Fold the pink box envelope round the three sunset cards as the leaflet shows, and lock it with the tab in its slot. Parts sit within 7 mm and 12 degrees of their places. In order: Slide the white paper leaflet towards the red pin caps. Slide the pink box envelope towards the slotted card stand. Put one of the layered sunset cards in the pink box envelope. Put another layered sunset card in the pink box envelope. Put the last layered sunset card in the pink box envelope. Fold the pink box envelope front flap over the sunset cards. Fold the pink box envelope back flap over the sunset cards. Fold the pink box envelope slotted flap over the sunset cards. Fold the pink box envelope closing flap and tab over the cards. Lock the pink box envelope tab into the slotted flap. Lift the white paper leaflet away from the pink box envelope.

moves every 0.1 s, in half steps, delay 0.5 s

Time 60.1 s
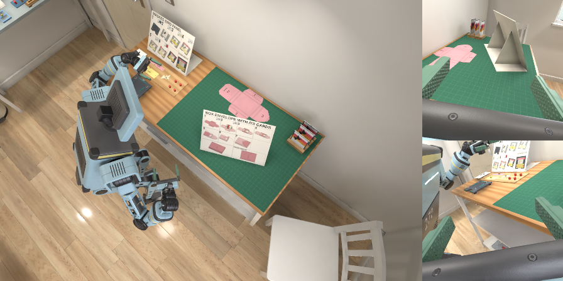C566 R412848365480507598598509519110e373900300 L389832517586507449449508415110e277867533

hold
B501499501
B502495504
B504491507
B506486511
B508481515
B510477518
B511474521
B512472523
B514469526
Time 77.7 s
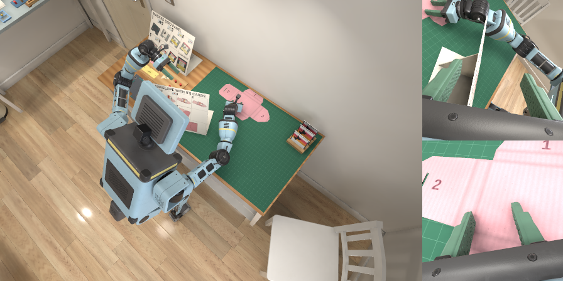C566 R519895493523568569595500468050e490862379 L428806488567554449475451416080e338831502

R504510449496506502500
R503510448496506502500
R504510449497504500500
R504510449499504501500
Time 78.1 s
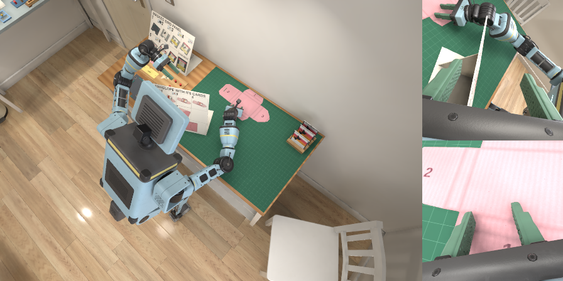C566 R519895483526568568594500465050e495867368 L428806488567554449475451416080e338831502

R504510449499506501500
R504510449
R503510450497504503500
R503508448496506502500
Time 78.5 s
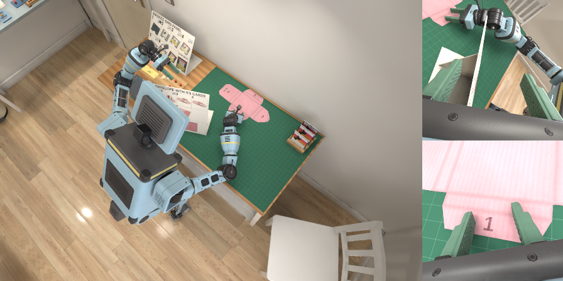C566 R520894472528569567592500461050e499870358 L428806488567554449475451416080e338831502

R504508443496506502500
R504510440496506502500
R504510443496506502500
R504510446496506502500
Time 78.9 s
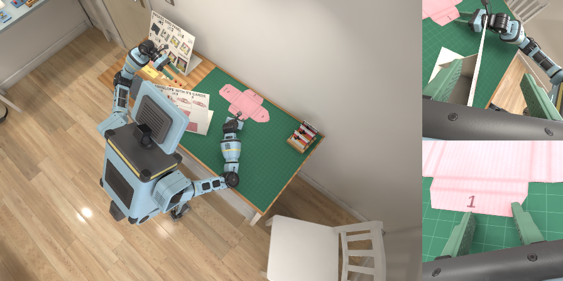C566 R521895461530568567591500458050e501872348 L428806488567554449475451416080e338831502

R504510446
R504510449496504502500
R503510456
R502510463496504502500
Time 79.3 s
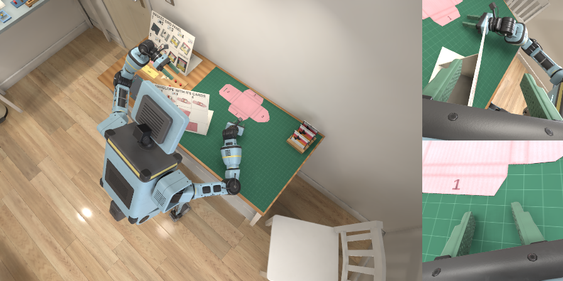C566 R522895451533568566589500455050e503873338 L428806488567554449475451416080e338831502

R504510476
R502510486
hold
hold
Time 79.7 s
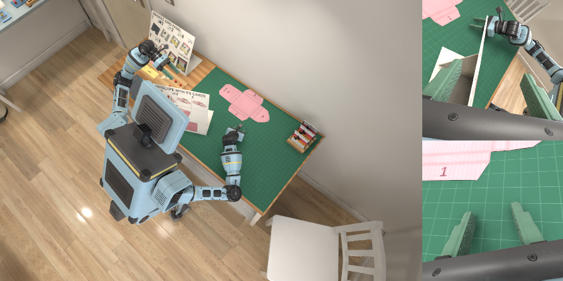C566 R522894441535568565588500453050e504873330 L428806488567554449475451416080e338831502

R501484496499502501500
R502462504499500501496
R502450532497490500500
R500460561494482500494
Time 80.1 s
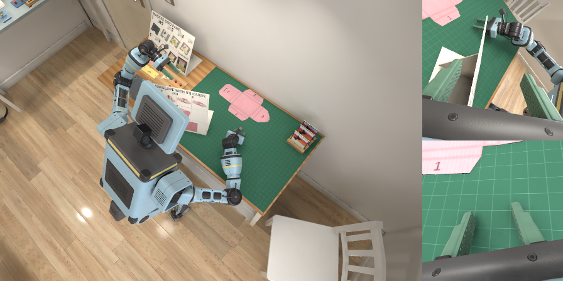C566 R522894438535568564588500452050e504873328 L428806488567554449475451416080e338831502

R501472583493476502500
R501478595492470503493
R501480600489470503500
R501482598490472502497
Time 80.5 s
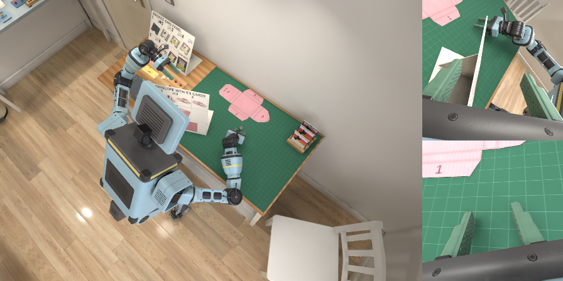C566 R523889439534568564588500453046e505871331 L428806488567554449475451416080e338831502

R502484579493476502500
R501488554496482502500
R501494528
hold
